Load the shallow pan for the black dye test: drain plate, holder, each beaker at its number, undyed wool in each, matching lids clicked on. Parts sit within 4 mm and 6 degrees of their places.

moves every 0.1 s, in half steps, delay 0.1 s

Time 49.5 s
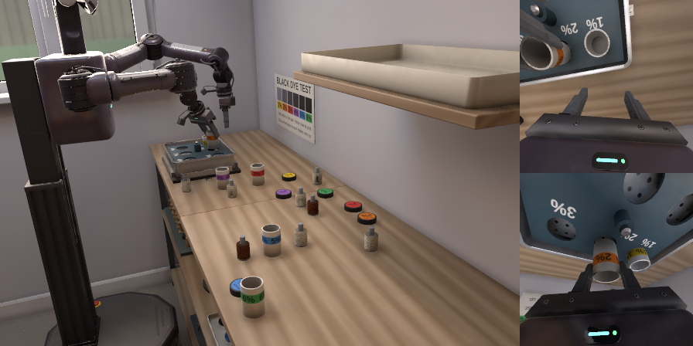C519 R444612701533587538424500565047e434538603 L457608729500600500493500600068e385520732

R498538496
R498540496
R498528496
R499514498
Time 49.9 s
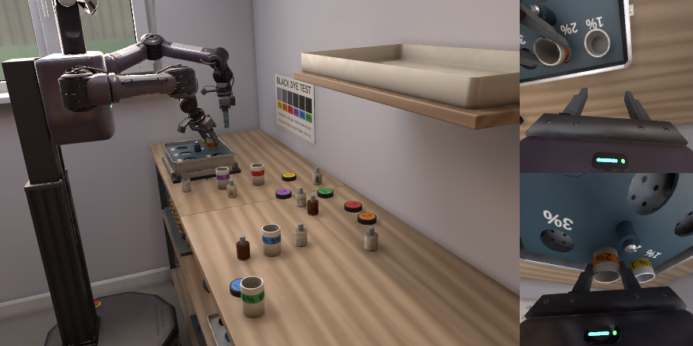C519 R444621701533587538424500565047e434543603 L457608729500600500493500600068e385520732

hold
R497498497
R497498497
hold
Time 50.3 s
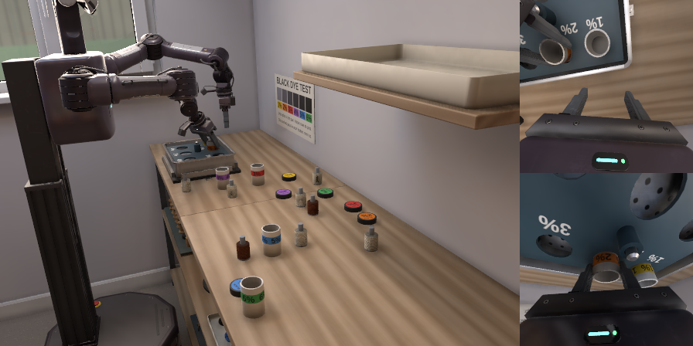C519 R444623701533587538424500565047e434544603 L457608728500600500493500600068e385520732

R498498496500500500521
hold
hold
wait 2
R499498498
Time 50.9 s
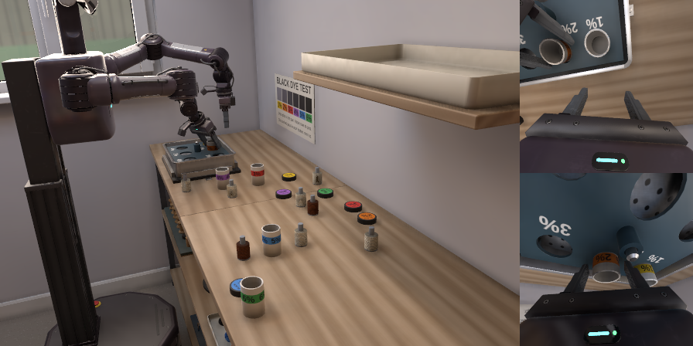C519 R444623701533587538424500565068e434544603 L457608729500600500493500600068e385520732

R499494498
R497468499e502480504
R499440494
R505440472498502501500
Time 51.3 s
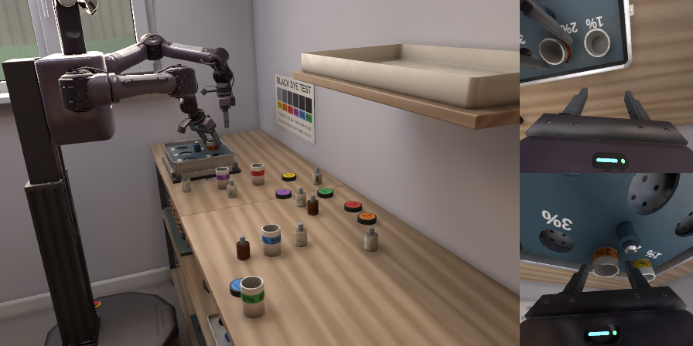C519 R444618701533587538424500565068e434542603 L457608729500600500493500600068e385520732

R513454446 L500498491
R522468422499504503500 L510498465501502497500
R527478404499504503500e527488415 L522498433501506493500
R530484396498504501500e523488410 L529500410500508491500
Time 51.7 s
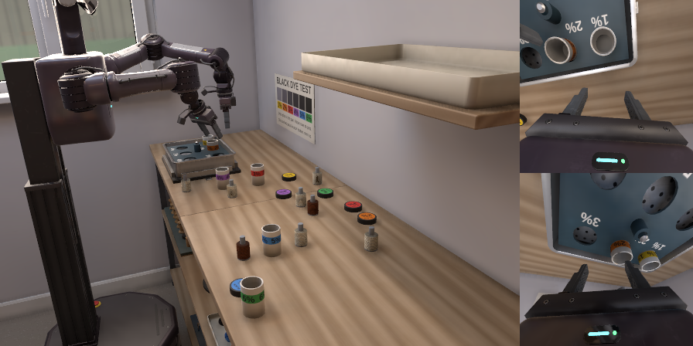C519 R448609688532587536426500567068e438537593 L459608724501600500495500600068e386521732

R527488395498504501500e517492411 L531500400501506488500
R526492398497504503500e510498405 L533500395501506488500
R526492398e504496408 L533500395499508489500
R528494397498504501500 L535502394499510489500
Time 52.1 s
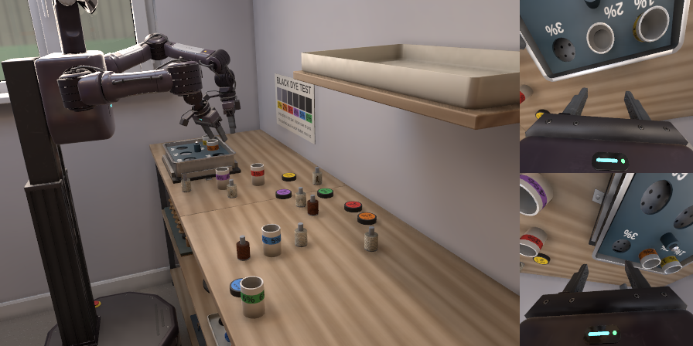C519 R455606665532588534428500569068e443535572 L467608701510600500500500600068e391520726

R528498397498504501500 L534504397499508489500
R530496396499504503500 L538500395499508487500
R527498395497504503500e475502406 L535504394499508487500
R526498398496504502500e470500415 L533506395499508489500
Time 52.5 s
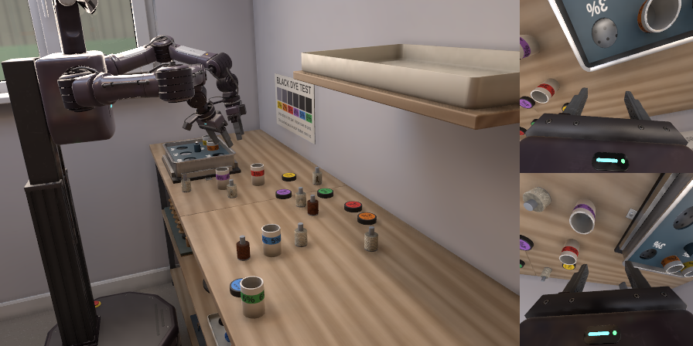C519 R461606642532589532430499571068e440535549 L476610678518598499507500600068e400522716

R527500400496504502500e465502419 L532508397499508489500
R529500399496504502500e457502421 L534508397499508487500
R529500399498504501500e453504425 L534510397497508488500e531520422
R527502400499504503500e451508430 L533516399498508490500e526518418
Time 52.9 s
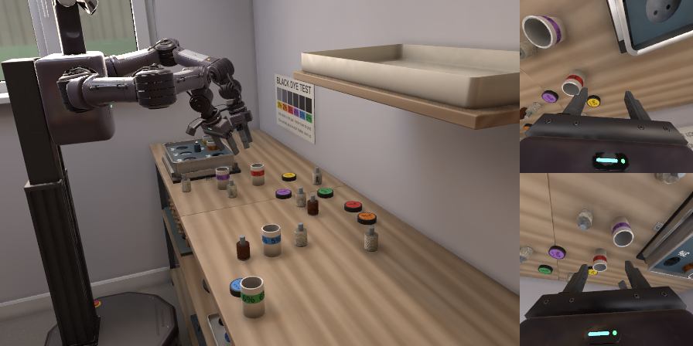C519 R468606619532590530432500573068e431535529 L484612654526597497513499599068e407525702

R527500400498504501500e450506439 L534516405499508487500
R524504399496506502500e448506444 L521528426498506490500
R527502400 L515530451499504492500
R527502404496504502500 L506520480
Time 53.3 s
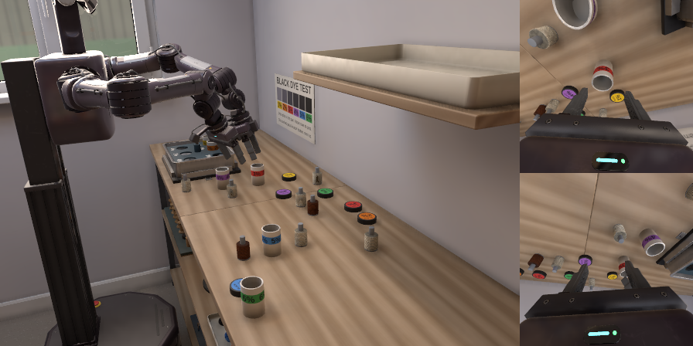C519 R475607596531591528434499575068e419536514 L491617635532594495518500598068e412529686

R526504402497504503500
R527504400499504503500
R527504400498504501500 L496498502
R527506400496504502500
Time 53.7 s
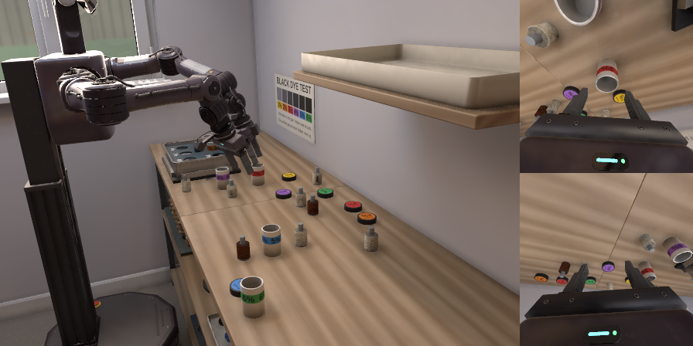C519 R481608573530592526436499577068e408538505 L491619634534594494518499598068e412532683

R527506400496504502500
R527506400498504501500
R525508401498504501500
R525508401496506502500
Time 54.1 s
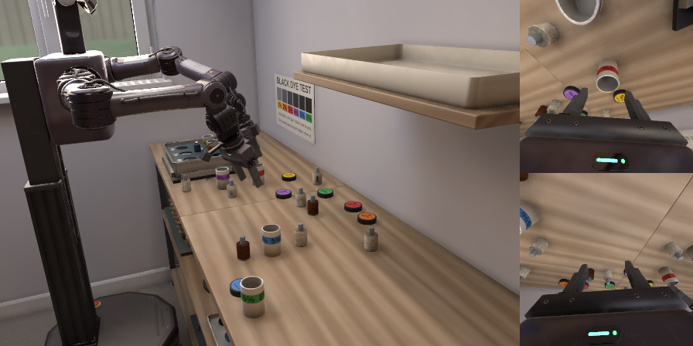C519 R487610553530592524438499579068e401539501 L492619633534594494518499598068e412532683

R526508402
R528510402499504503500
R526512402499504503500e520496511
R526516402496504502500e527496512
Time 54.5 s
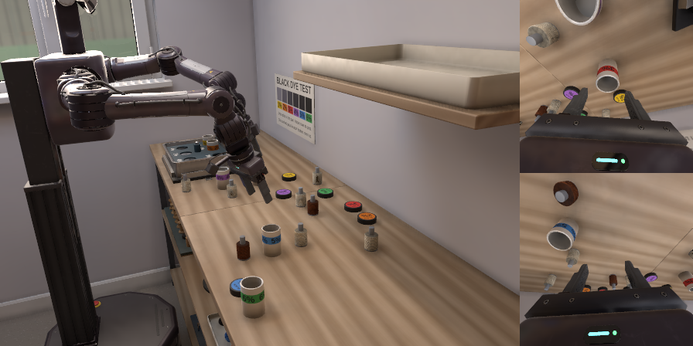C519 R495613528529593522441499581068e401539501 L491619633534594494518499598068e412532683

R524518408496504502500e535498519
R520520427498504501500e535500519
R513522450498504501500
R505512473
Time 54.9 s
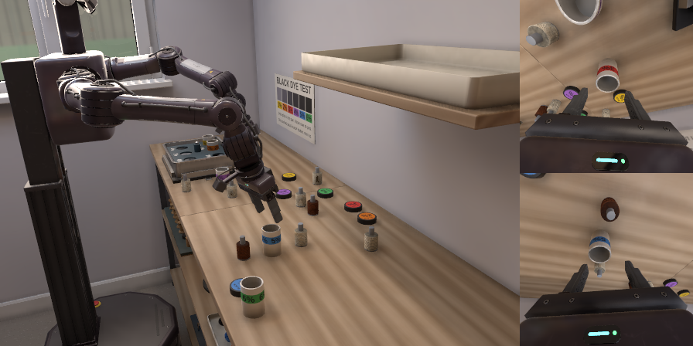C519 R500618509528594520443499582068e406539504 L492619633534594494518499598068e412532683

hold
hold
hold
R496498502
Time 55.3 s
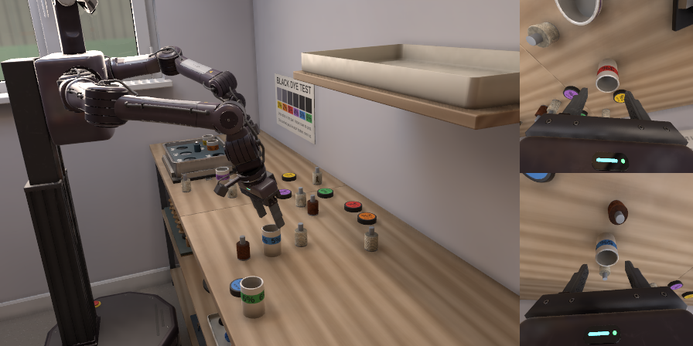C519 R501619507528594519444500583068e408539505 L491619633534594494518499598068e412532683

hold
R495498504 L497500503
R496498506 L496500506
R496498506
hold
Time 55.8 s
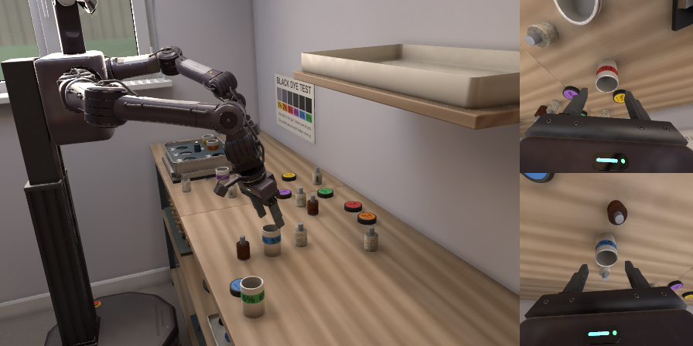C519 R501619507528594519444500583068e408539505 L492619634534594494518499598068e412532684

hold
L496510502497502499500
L495526502
L495540504
